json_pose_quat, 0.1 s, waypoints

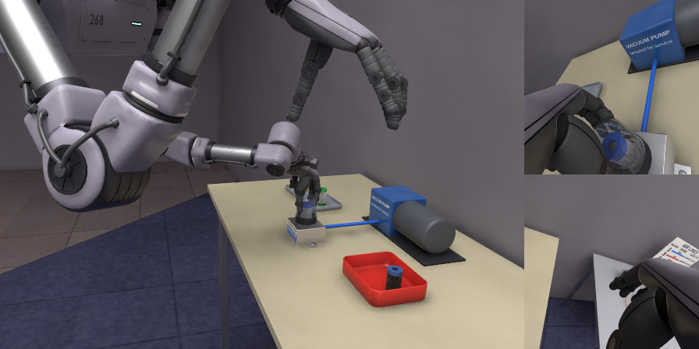R 505 -196 1279, 0 1 -100, 100 0 0, 96, tips 15 -12 123, 26 105 124, 5 106 125, -16 106 122, -40 102 103. L 376 373 946, -1 0 -100, -32 -95 1, 49, tips 15 -14 124, 23 -79 125, 5 -78 125, -11 -40 61, -27 -38 56. Base. Camera 548 -719 1354, -25 93 -28, 96 27 1
{"right": {"position": [0.505, -0.196, 1.279], "rotation": [0.002, -0.706, -0.708, -0.002], "gripper": 0.096, "thumb": [0.015, -0.012, 0.123], "index": [0.026, 0.105, 0.124], "middle": [0.005, 0.106, 0.125], "ring": [-0.016, 0.106, 0.122], "little": [-0.040, 0.102, 0.103]}, "left": {"position": [0.376, 0.373, 0.946], "rotation": [0.002, 0.986, -0.164, -0.005], "gripper": 0.049, "thumb": [0.015, -0.014, 0.124], "index": [0.023, -0.079, 0.125], "middle": [0.005, -0.078, 0.125], "ring": [-0.011, -0.040, 0.061], "little": [-0.027, -0.038, 0.056]}, "base": [0.000, 0.000, 0.000]}

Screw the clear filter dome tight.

{"right": {"rotation": [0.001, -0.706, -0.708, -0.002]}, "left": {"position": [0.376, 0.374, 0.946], "rotation": [0.001, 0.879, -0.476, -0.002], "gripper": 0.035, "thumb": [0.016, -0.028, 0.122], "index": [0.022, -0.070, 0.125], "middle": [0.005, -0.071, 0.123], "ring": [-0.011, -0.040, 0.058], "little": [-0.027, -0.038, 0.053]}, "base": [0.000, 0.000, 0.001]}
